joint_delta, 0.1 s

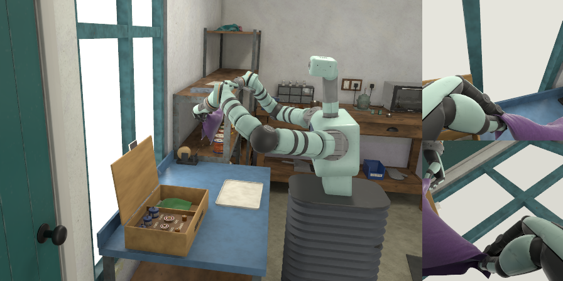R joints 62 67 -11 110 97 -64 22, 548 -192 458, 56 36 -75, 51 57 65, 0, tips 13 34 105, 18 41 105, 5 37 105. L joints 92 63 -52 95 110 -73 97, 575 94 406, -3 -69 -72, -99 -7 10, 0, tips 12 -33 106, 19 -41 105, 5 -38 106. Torso joints 241. Base. Camera 291 1589 758, 16 -95 -28, -98 -17 3

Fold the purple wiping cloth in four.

R439498521547416545569500t502522490i498486493m499495497 L563479476457516423493500t503475489i496516493m500508495 B500500500
